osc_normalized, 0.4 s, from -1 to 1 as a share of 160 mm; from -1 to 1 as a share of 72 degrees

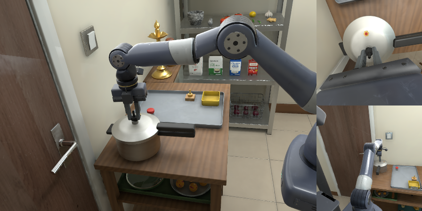R 668 167 997, 0 -1 -100, -91 -41 0, 21. Base. Camera 167 746 1486, 48 -71 -52, -86 -51 -10

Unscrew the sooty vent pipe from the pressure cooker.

[-0.002, -0.001, 0.000, -0.004, 0.002, 0.647, 0.99, 0.000, 0.000, 0.000]
